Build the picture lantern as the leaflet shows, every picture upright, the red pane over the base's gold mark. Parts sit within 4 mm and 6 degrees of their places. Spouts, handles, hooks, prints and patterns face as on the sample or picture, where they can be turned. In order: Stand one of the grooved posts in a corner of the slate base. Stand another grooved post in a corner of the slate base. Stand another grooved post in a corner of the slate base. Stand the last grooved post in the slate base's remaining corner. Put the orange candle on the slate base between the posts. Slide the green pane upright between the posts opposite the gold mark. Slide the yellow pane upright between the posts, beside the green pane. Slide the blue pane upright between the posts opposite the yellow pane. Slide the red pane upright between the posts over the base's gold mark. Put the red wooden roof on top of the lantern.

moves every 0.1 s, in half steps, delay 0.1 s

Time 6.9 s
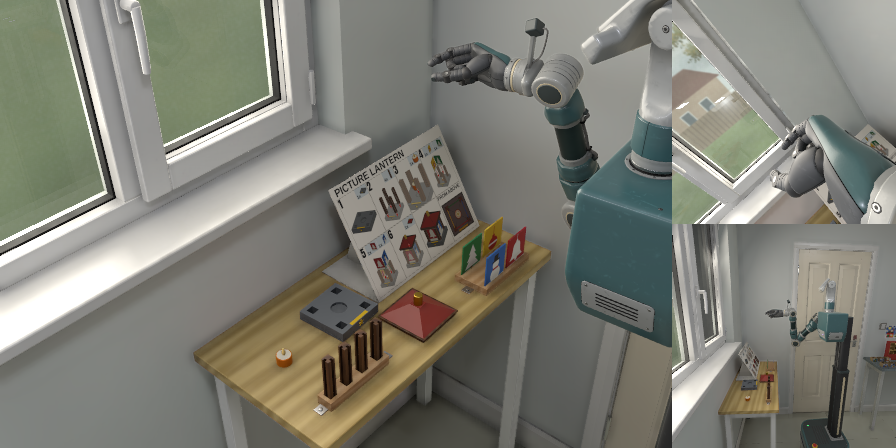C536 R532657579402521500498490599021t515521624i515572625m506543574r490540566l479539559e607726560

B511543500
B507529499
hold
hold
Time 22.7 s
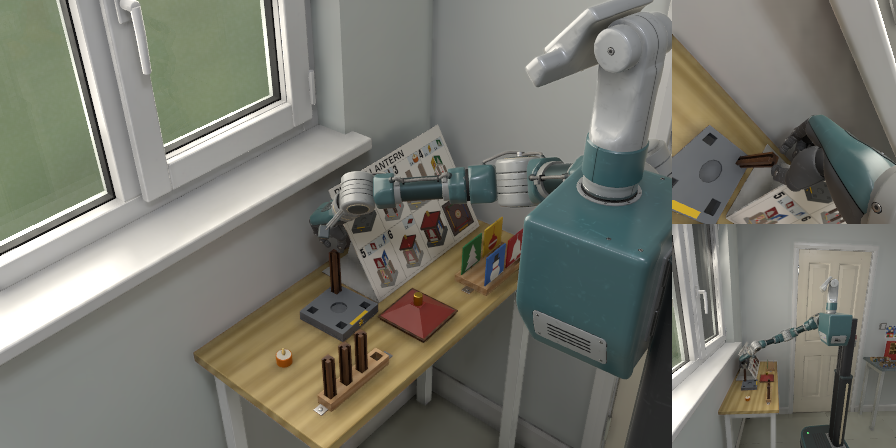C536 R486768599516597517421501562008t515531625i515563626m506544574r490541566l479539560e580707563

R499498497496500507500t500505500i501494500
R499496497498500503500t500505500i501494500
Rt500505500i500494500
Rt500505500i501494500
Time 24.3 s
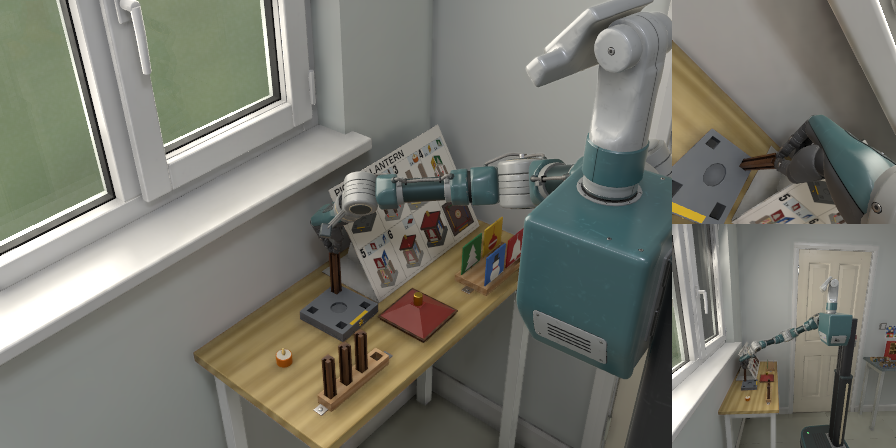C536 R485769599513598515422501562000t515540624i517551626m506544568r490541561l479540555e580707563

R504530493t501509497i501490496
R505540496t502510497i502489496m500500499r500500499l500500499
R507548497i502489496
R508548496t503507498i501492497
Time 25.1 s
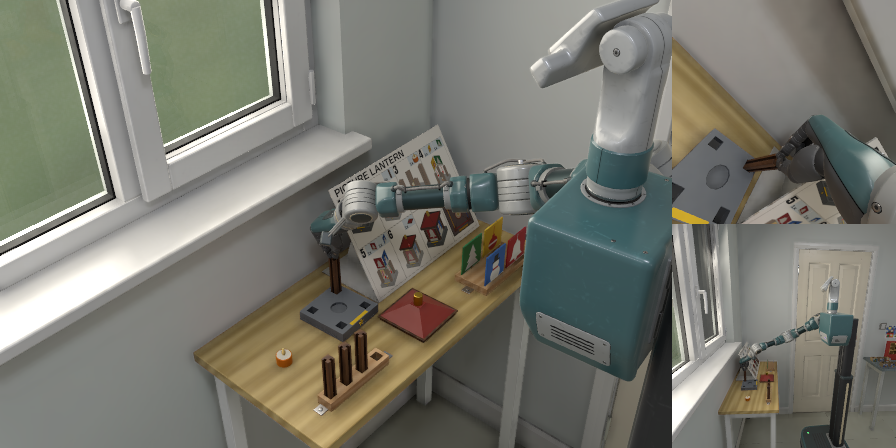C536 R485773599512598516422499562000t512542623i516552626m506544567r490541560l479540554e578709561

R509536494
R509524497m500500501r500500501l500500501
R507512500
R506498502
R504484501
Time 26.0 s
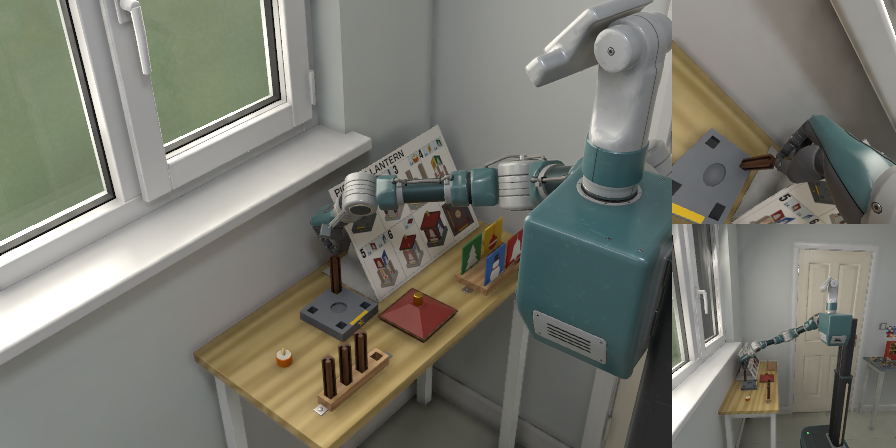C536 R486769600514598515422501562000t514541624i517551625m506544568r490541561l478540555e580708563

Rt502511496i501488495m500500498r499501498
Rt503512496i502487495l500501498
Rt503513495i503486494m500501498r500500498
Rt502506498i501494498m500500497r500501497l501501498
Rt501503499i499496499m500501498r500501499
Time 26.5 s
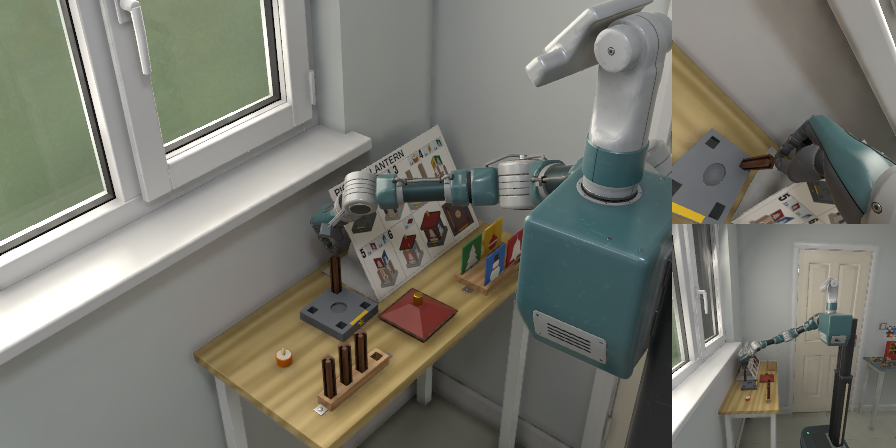C536 R485769599514598515422501562000t514542624i520550625m506544566r490542559l478541553e580708563

Rt501502499m500500501r500500501l501500500
Rt501502499i500496499l501500501
Rt501498499i500503500m500499504
R501500498t501488500i498518502m500499505r500500503l500499503
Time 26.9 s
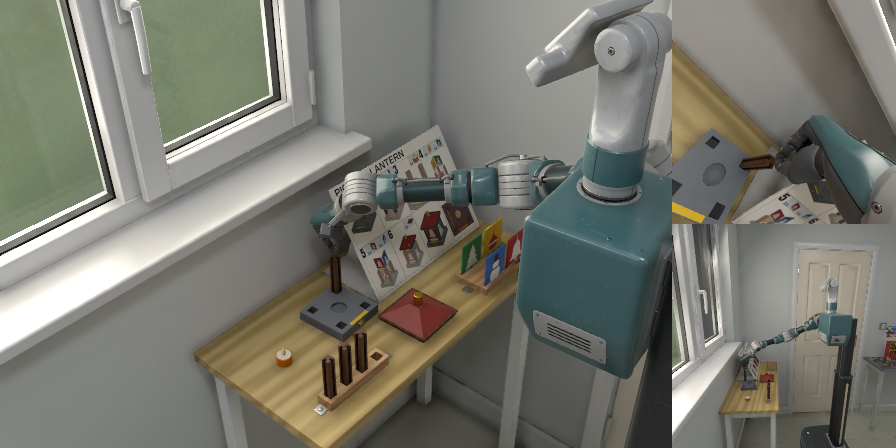C536 R485769599514598515422501562000t514539624i518551626m506544567r490542559l479541553e580708563

Rt501481500i498522500m500500506r500498506l500499503
Ri498519500m500500506
Rm500500503r500499504l500500502
Rm500500502r500500502
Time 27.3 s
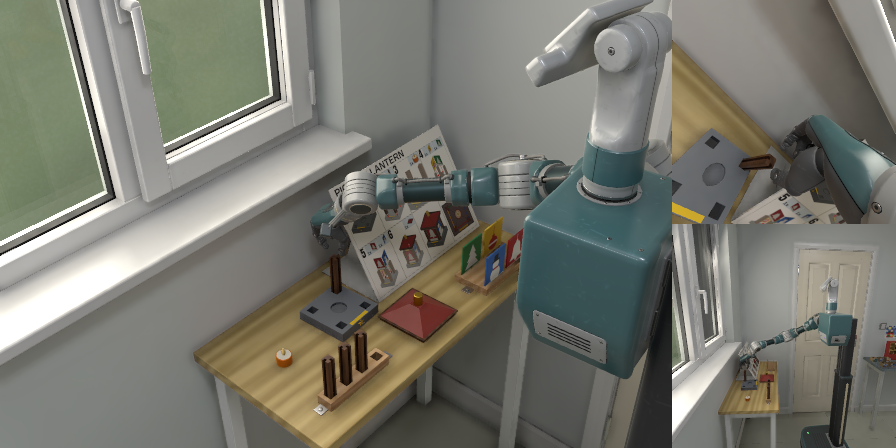C536 R486769600514598515422501562022t515521624i515572626m506544574r490540565l478540556e580708563

Rt500499500l500500502
R500498493
R504498476
R507498457503502499500t500501500i500499499l500500501e511502502
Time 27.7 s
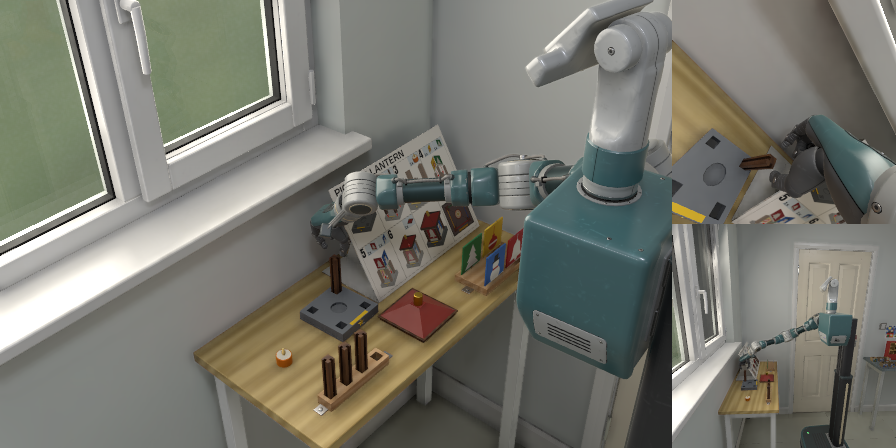C536 R486769598514598515422501563023t515520624i515573626m507544574r490540566l478540558e581708563

R514498432505502496500
R516496412505504496500
R519500400505504496500l501499501
R519500397506504494500
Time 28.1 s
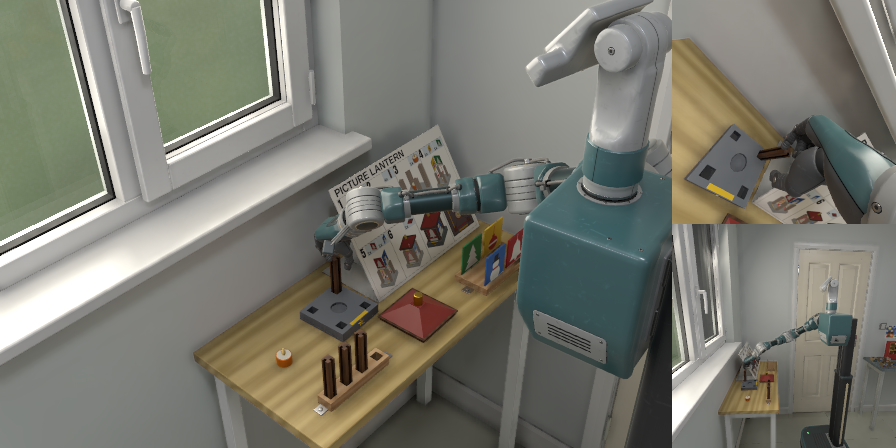C536 R489769584515597518423501564022t515521624i515572625m507544574r490540566l478540559e583710563

R520500395504504493500
R518500394504504493500
R520500395504502493500e487520479
R519500397503502495500e483518479
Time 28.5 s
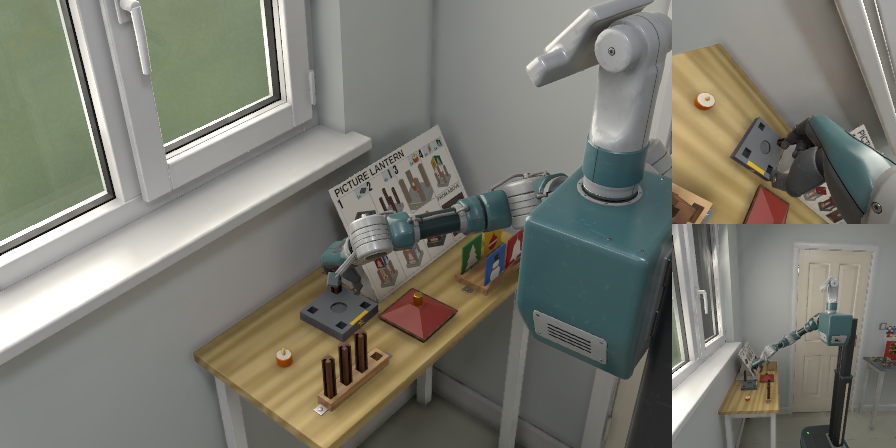C536 R494769560520596522425501566022t515521624i515572625m507544574r490540566l479539560e583716558

R519500397503504495500
R518502399506504494500
R514512415
R512524436502502497500
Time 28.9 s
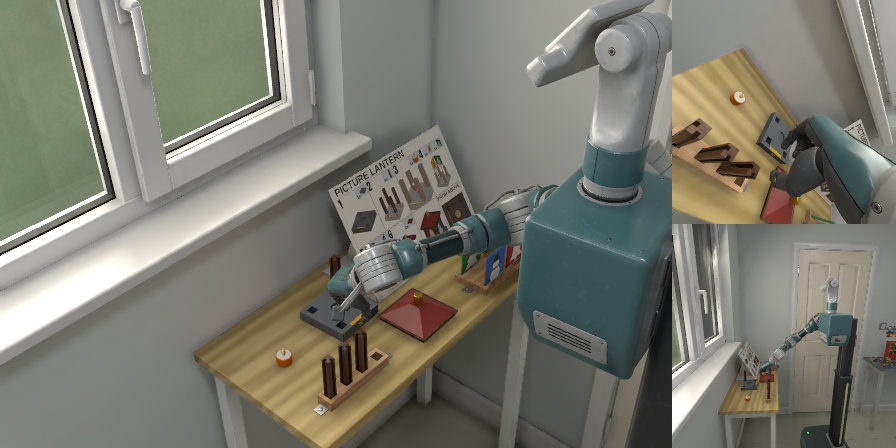C536 R497769540523594524427500568022t515521624i515572625m507544574r490540566l479539560e579722551

R508530467
R503530488
R501528498
R499526497
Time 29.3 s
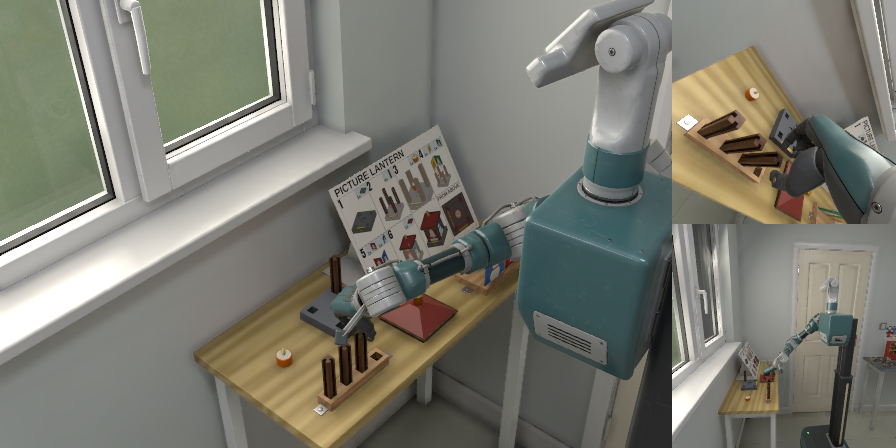C536 R498776536524594524427501568022t515521624i515572625m507544574r490540566l479539560e579725548

R501516496
hold
hold
hold
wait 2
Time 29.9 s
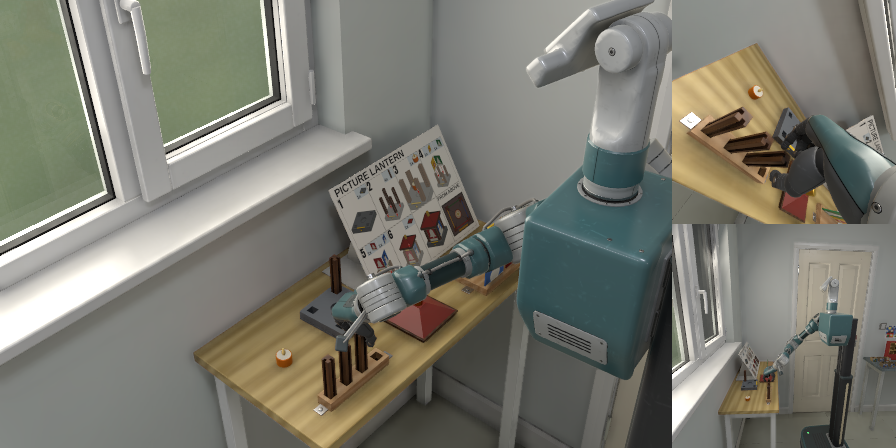C536 R499778536524594524427501568022t515521624i515572625m507544574r490540566l479539560e579725547

R500500500501500498500t500502500i500499500
Rt500504500i500497500
hold
Rt500504500i500497500
Ri500497500
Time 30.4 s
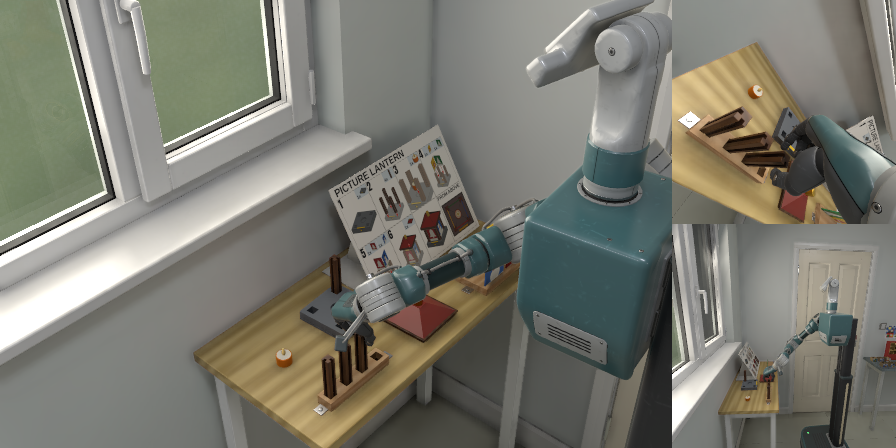C536 R499778537525594524427501568017t515525624i516570625m507544574r490540566l479539560e579725547

Rt500503500
Rt500503500i500497500
Rt500503500i500497500
Rt500503500
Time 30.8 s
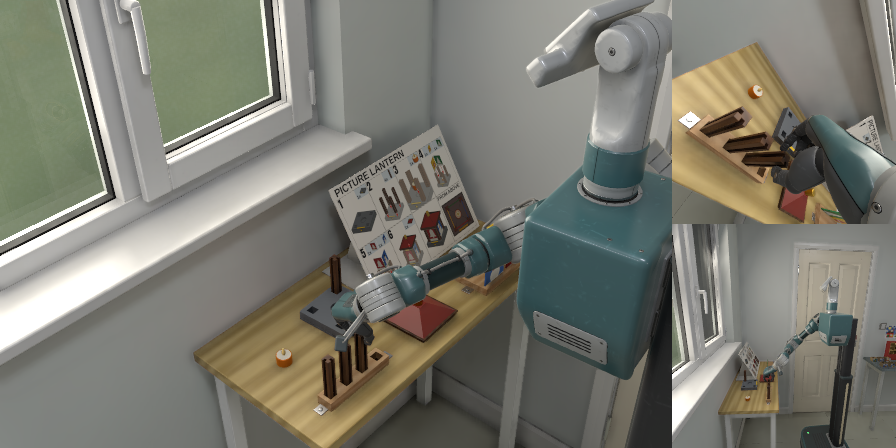C536 R499778536525594524427501568012t515528624i516567625m507544574r490540566l479539560e579725547

Rt500503500i500497500
Rt500503500i500497500
Rt500503500i500497500
Rt500503500i500497500
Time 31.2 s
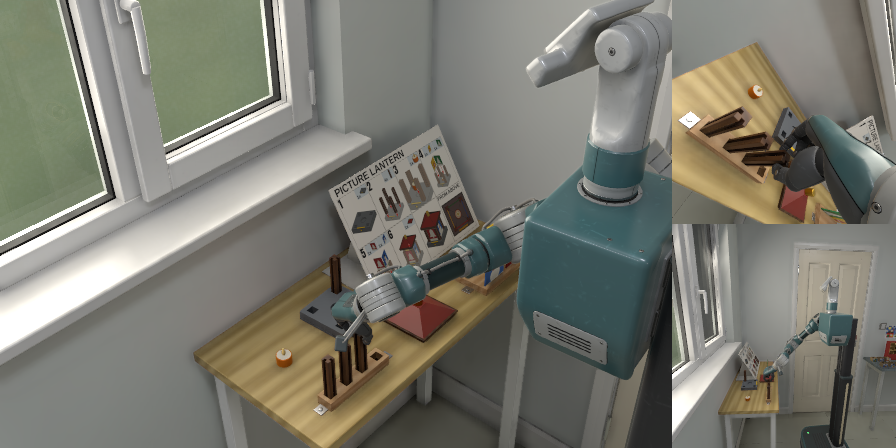C536 R499778536525594524427501568007t515531624i516563625m507544574r490540566l479539560e579725547

Rt500499500i499500500
Rt500506498i500494498m500500499r500500499l500500499
Rt501512496i502488496m500500497r500500497l500500497
R499496497t501513496l501500497
R499478497t501510497i502490497m500500497r500500497e494490508
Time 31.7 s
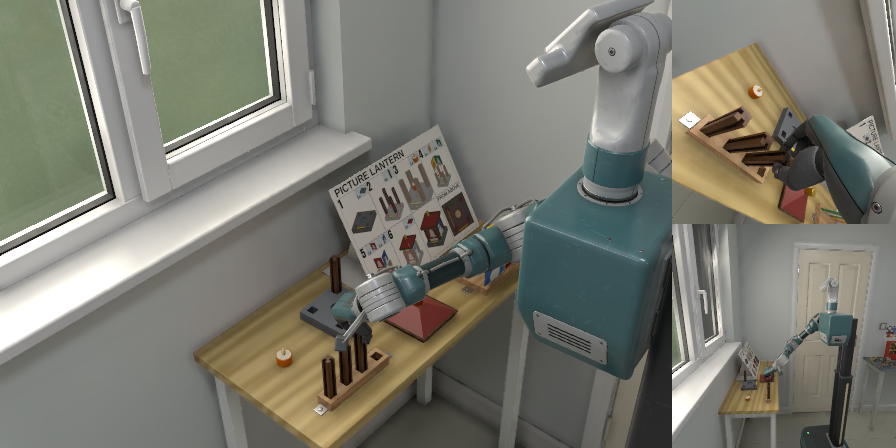C536 R499778536525594524427501568005t515533624i515562625m507544573r490540565l479539558e579725547

R498460499i501491497m500500497r500500497l501501498e493484514
R496450507500492500500t501509498m500500497l500500498e497478522
R490452515501482498500i501492498m500500497r500500497l500500498
R486466524503472499500t500508498m500500497r500500497l500500498
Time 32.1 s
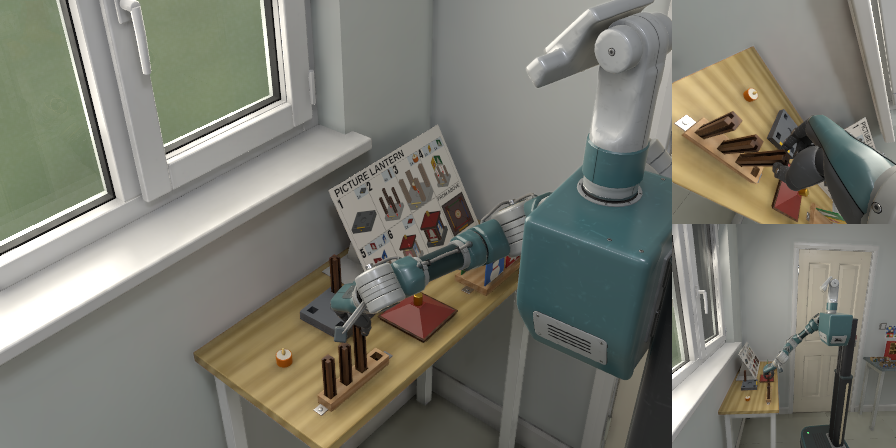C536 R498771537524594525426501567005t515533624i516562625m507544569r490540561l479540555e578723550

R483482529502466501500m500500497l500501498
R482494534500464500500m500500497r500501497l500501498
R482496534500464500500
R482500534500462500500m500500497l500501498
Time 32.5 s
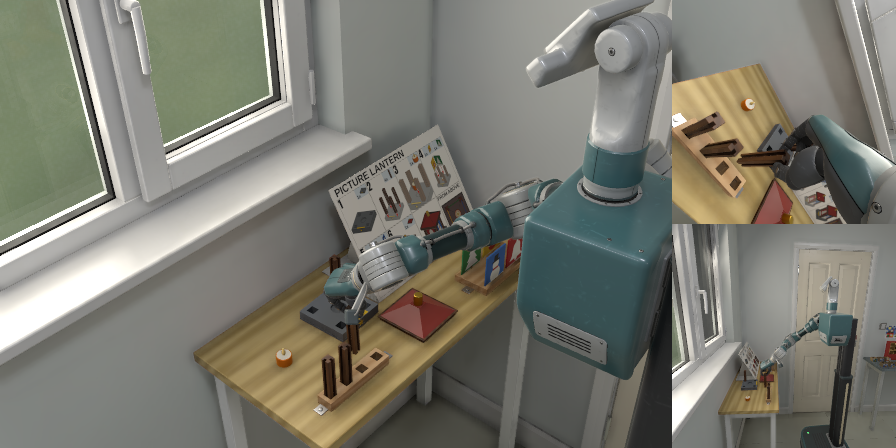C536 R494767545517593531411501545005t515533624i516562625m507544565r490540558l479540553e583716558

R480500533499462502500
R480500533499464502500m500501498r499501499l500501499e520468528
R483500532500464500500
R482498534500462500500
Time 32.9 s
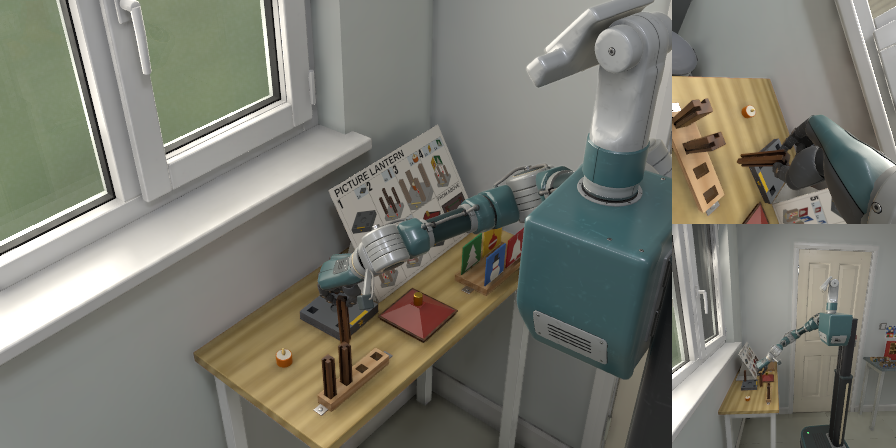C536 R489767552508594534402501520005t515533624i516562625m507545563r490541556l478541551e586710563

R482500534499462502500t501507498r500502499
R482500534499464502500
R482500534502464501500
R482498534502464501500
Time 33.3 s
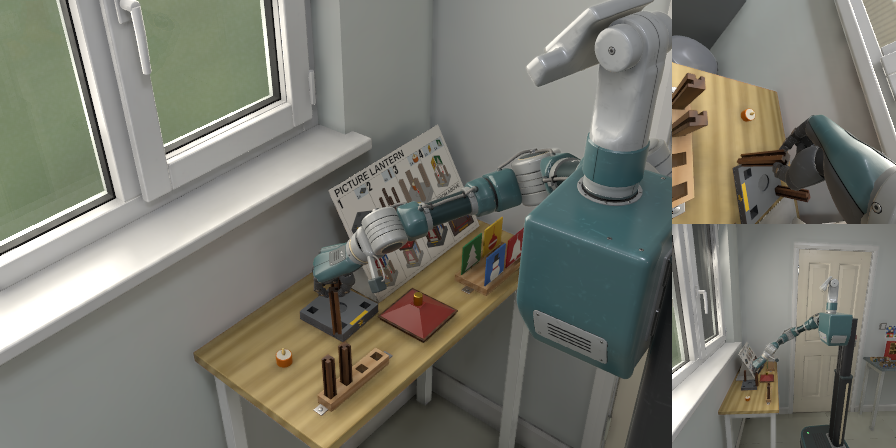C536 R485767560499594535400501493006t515533624i516562625m507545562r490543556l478542551e588704567

R482498534500464500500
R482498534499462502500
R482500534499462502500
R481500535500464500500
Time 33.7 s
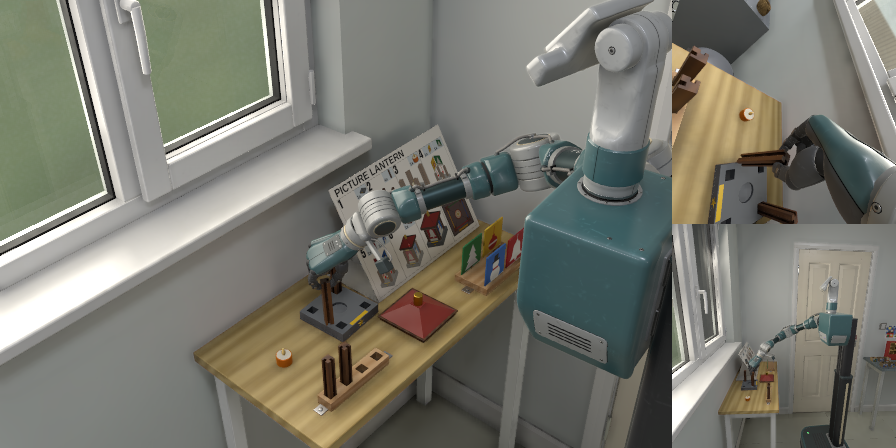C536 R481768568489594533406501466006t516533624i516562625m507545562r490543556l478542551e586697570

R481498535500464500500
R481498535500464500500
R482500534502462501500
R482502531502462501500
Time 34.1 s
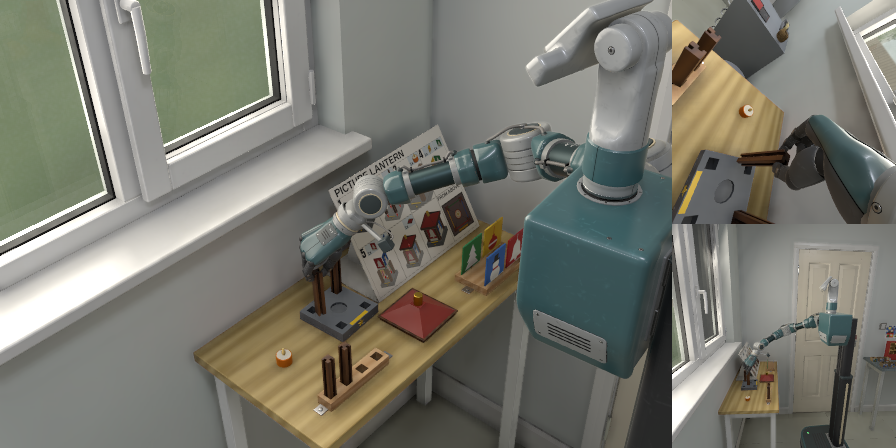C536 R476768576481594529418501443006t516533624i516562625m507545562r490543556l478542551e580696569

R483506532500464500500
R485514526500470500500
R490522515502476501500
R497516505
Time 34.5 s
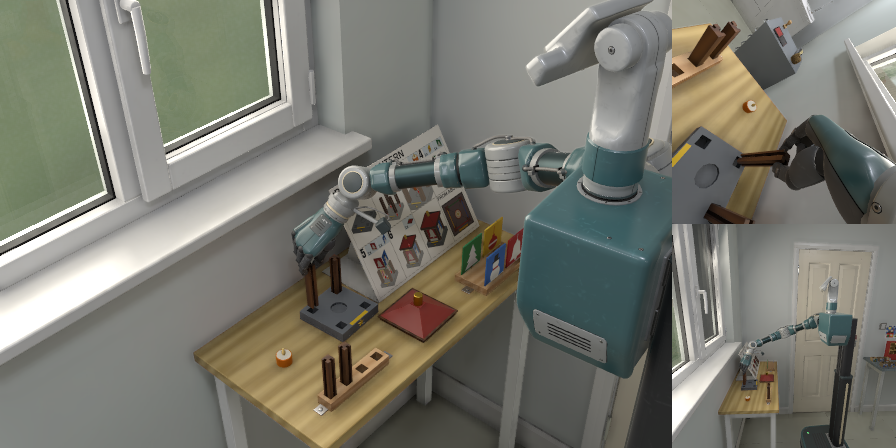C536 R472770582474594523433500426006t516533624i516562625m507545562r490543556l478542551e571700563

R500504500
hold
hold
hold
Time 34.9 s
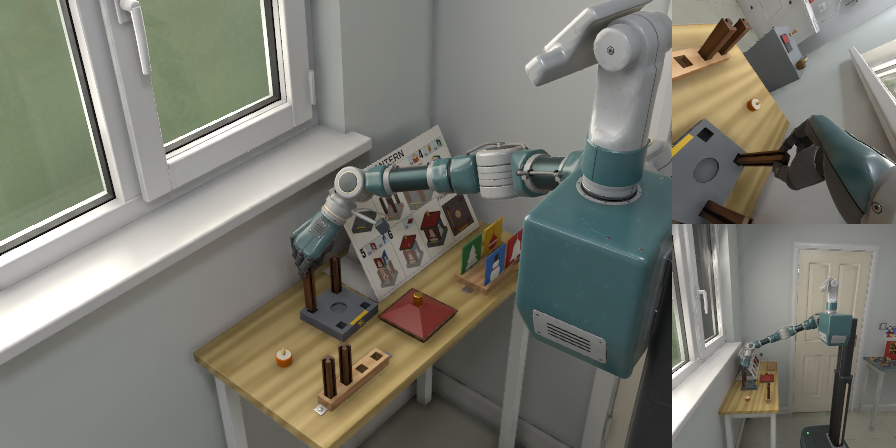C536 R472772583473594523436500423006t516533624i516562625m507545562r490543556l478542551e570700562

R502500497498496499500
R506502499496494499500
R506506499497494501500
R506508499498496499500
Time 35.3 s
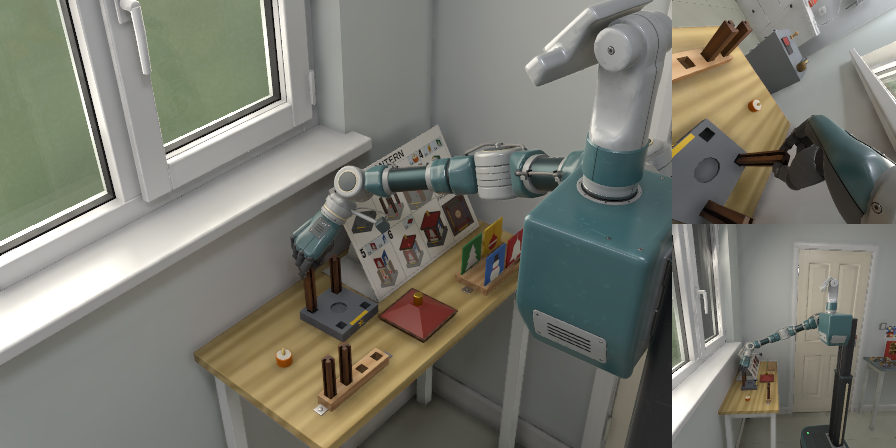C536 R472772583473594520438499422006t516533624i516562625m507545562r490543556l478542551e568701561

R503510495
R501508496
R502506497
hold
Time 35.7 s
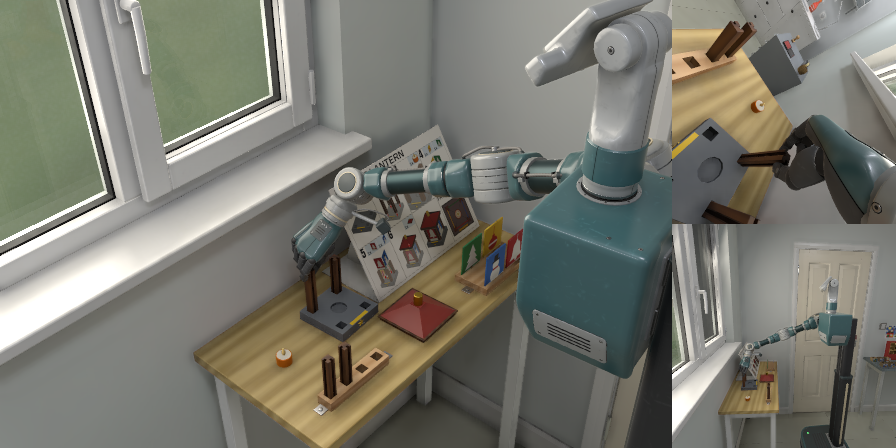C536 R472774583473594519439498421006t515533624i516562625m507545562r490543556l478542551e566701560

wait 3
R502500497t500504499i500496499
R501498496t501500500i500499500
Rt500499500i500501500
Rt500498500i500502500
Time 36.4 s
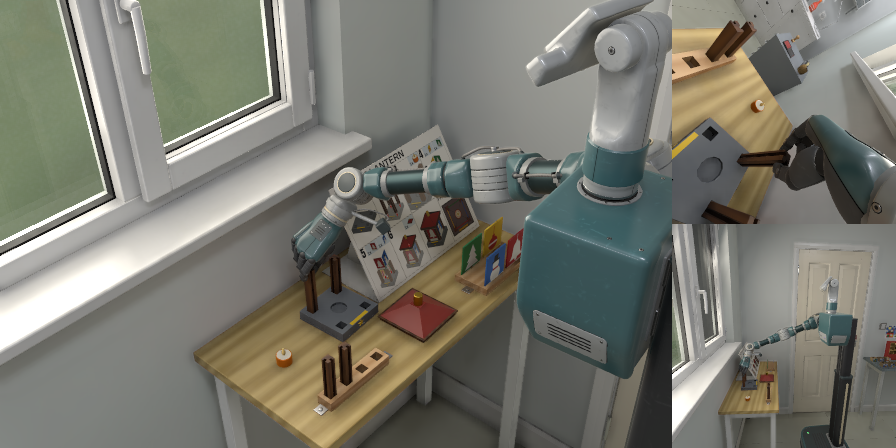C536 R472774583473594519439499421006t515533624i515563625m507545562r490543556l478542551e566701560

Rt500498500i500502500
R502496497t500497500i500503500
R502482497t500496500m500500501
R501468496500498500500t500496500i500503500m500499505r500499502l500499501
R501462496m500498507r500498506l501498505e507480514
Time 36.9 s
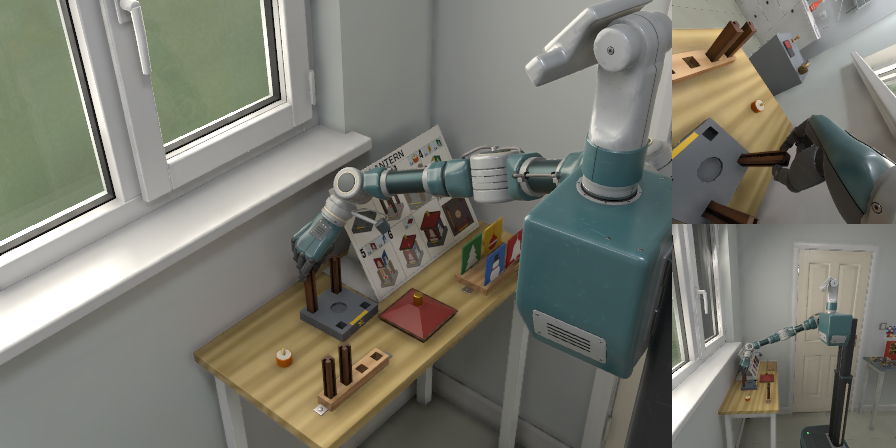C536 R472773583473594519439499421012t515529624i515566625m507545563r490543556l478542551e567701561

R501466496500500500500t500498500m500498508r500498505l500498504e507480514
R502478497m499500506r500500505l501499506
Rm499501505r500499505
Rm500500502r500499505l501500504
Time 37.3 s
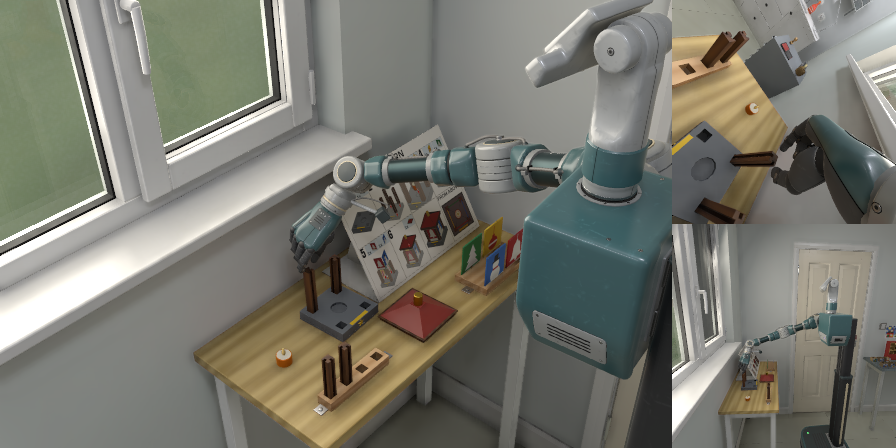C536 R472767583473594519439499420015t515526624i515568625m507543571r490541561l478539556e569697564

Rm500500502r500499503l500500502
Rt500502500i499498500
R501500496496500492500t500504500i499496500
R499500494491500484500i500496500
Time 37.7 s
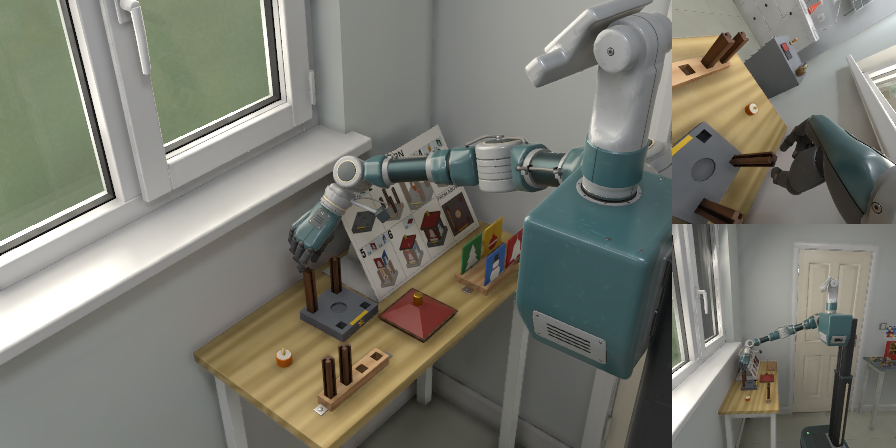C536 R472767583474595519439499420014t515526624i515568625m506543574r490540566l478539559e568697563

R496498495491500482500t500503500i500495500
R497496493491500484500t500503500i500495500
R502496494494500491500t500503500i500495500
Rt500503500i501495500
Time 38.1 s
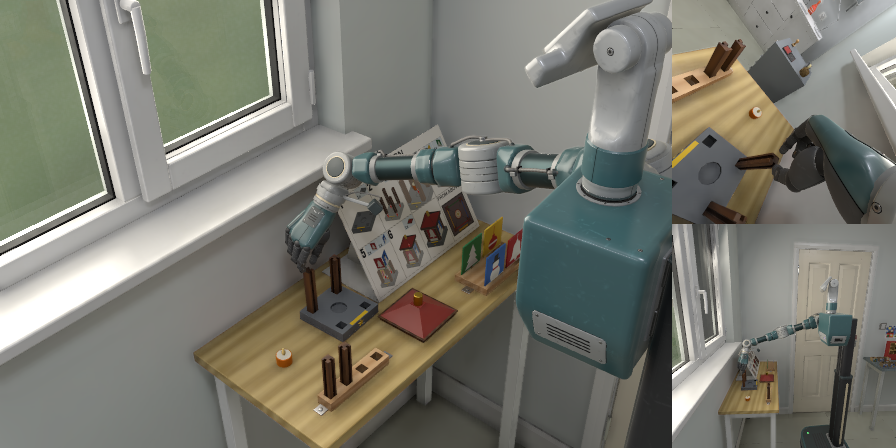C536 R472767582485598512439500420007t515531624i515562626m506543574r490540566l478539559e558695558

Rt500503500i501495500
Rt500503500i501495500
Rt500503500i500495500
Rt500503500i500495500
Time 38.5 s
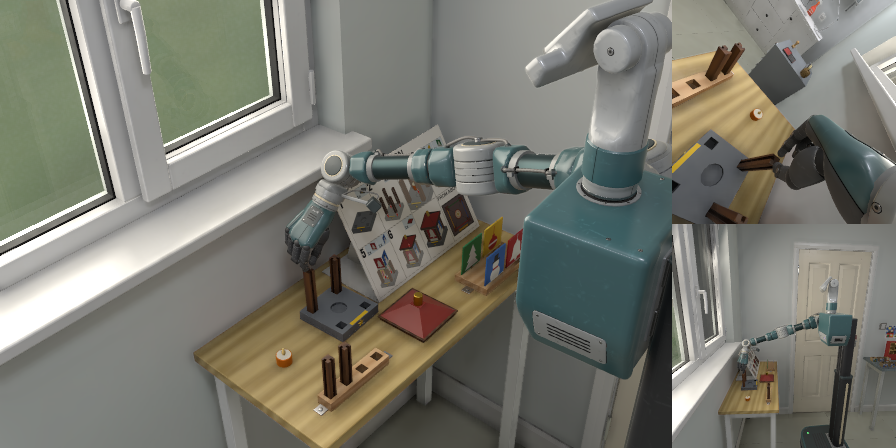C536 R472767583485598512439500421002t515534624i516557626m506543574r490540566l478539559e558695558

Rt500503501i500495500
Rt500503500
Rt500504500
Rt500506500
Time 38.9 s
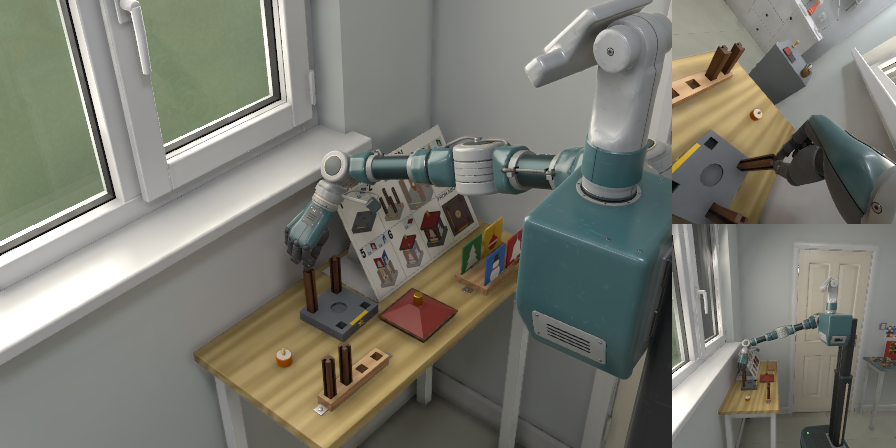C536 R472767583485598512439500421000t515537625i517550625m506543574r490540566l478539559e558695558

hold
Rt500503499i500498499
Rt500504498i500496499m500500499r500500499l501500499
R504496493i500497499m500500498
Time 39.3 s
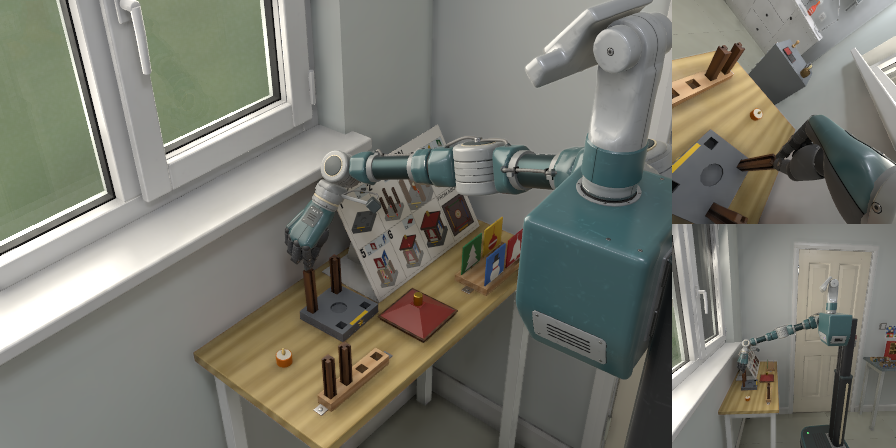C536 R472767583485598512439500421000t515539625i517550625m506543574r490540566l478539559e558695558

Rt500504499i500499500m500500499
Rt501507498i501496498m500500498r500500498l500500499
Rm500500497l500500498
Rr500500497l500500498
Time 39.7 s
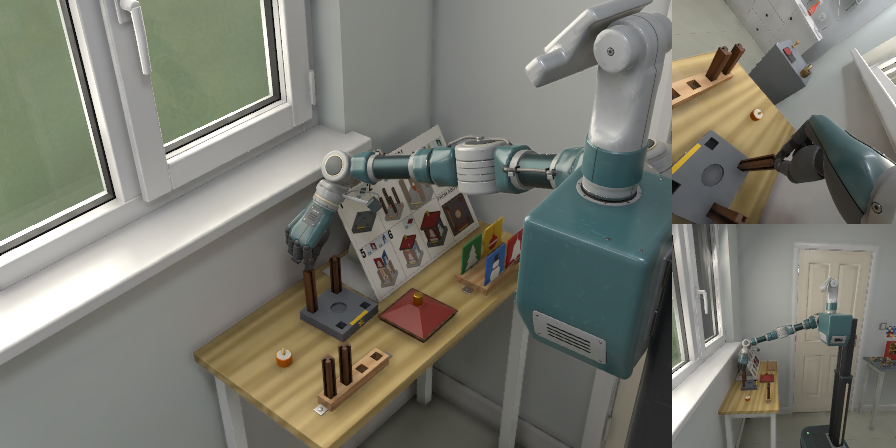C536 R473767583485598512439500421000t515539625i517550625m506543572r490540564l479539558e559695559

Rt501503499i500499500m500500499r500501499l500500499
Rt500503499i500501500m500500501r500500501l500500501
Rm500500502
Rt500505498i500498499r500500501
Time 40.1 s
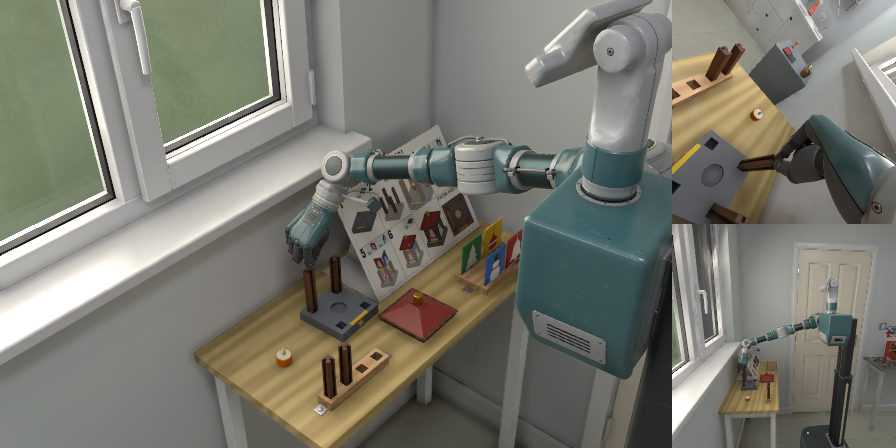C536 R472767582485598512439500421000t515538625i517550625m506543571r490540563l479539557e559695559

Rt500503499i500500499
hold
Rt500505499
hold
Rt500504499
Rt501503499i500501500
R502500497r500500501
R501506498m500500501
R501510498503502499500t500504499
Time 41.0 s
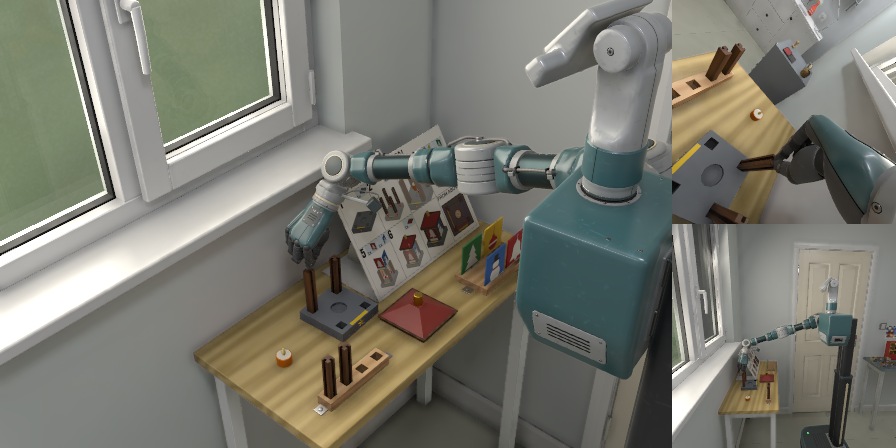C536 R472767583485598512439500421000t515537625i517549625m506543572r490540564l478539558e557695558

R502514497
R507516497m500500499
R509524497r500500499
R509532497
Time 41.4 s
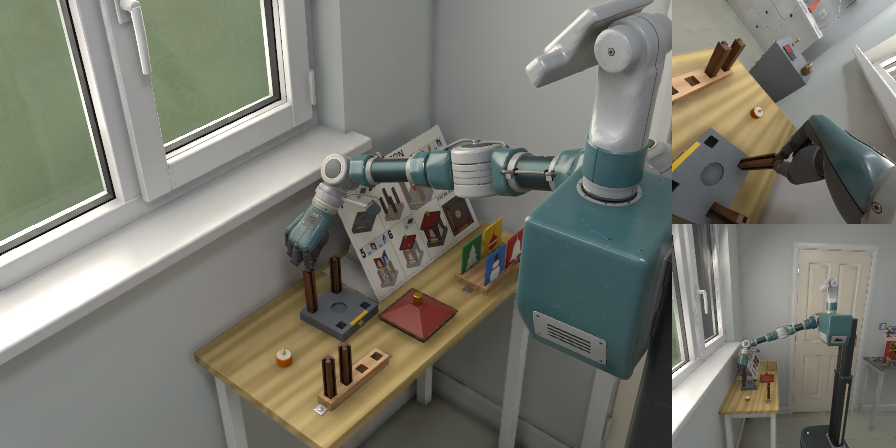C536 R472769583485598513439501421000t514537625i517548625m506543572r490540565l478539558e556695556

R512540496e455508460
R512540496i500503501e464506464
Rt500504499e483508482
R511520498t501505498i500502500m500500501r500500501
